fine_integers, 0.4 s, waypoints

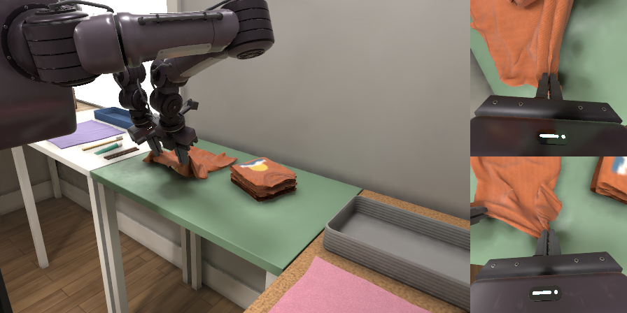R 445 -73 89, 37 13 -92, 15 -99 -8, 2. L 485 97 58, 37 -1 -93, -91 18 -36, 3. Base. Camera -192 -777 482, 72 58 -38, 63 -78 2
44454,-7327,8915,-29689,-1931,-5802,220,48455,9655,5822,-18159,21775,-3552,313,0,0,0

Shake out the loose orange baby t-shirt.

39793,-7449,5537,-29408,-2965,-4878,0,44525,9771,3660,-18541,22139,-2884,132,-33,-9,0
